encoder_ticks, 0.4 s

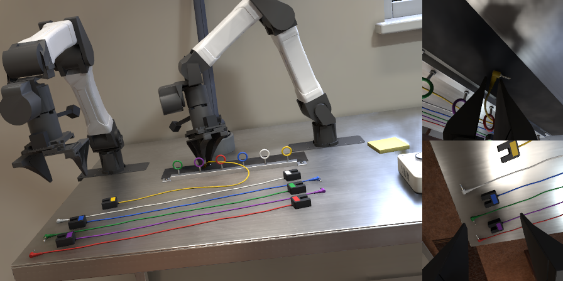R joints 0 25 75 80 87 -1, 401 -292 118, 1 4 -100, -3 100 4, 75. L joints 77 17 107 58 107 112, 147 -30 18, 27 11 -96, -56 82 -7, 18. Camera 1329 103 419, -96 -9 -28, -5 99 -15
2052,2330,2899,2957,3043,2032,75,2925,2247,3265,2708,3264,3325,18

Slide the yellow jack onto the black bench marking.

2052,2330,2899,2957,3043,2032,75,2896,2203,3210,2792,3194,3262,18
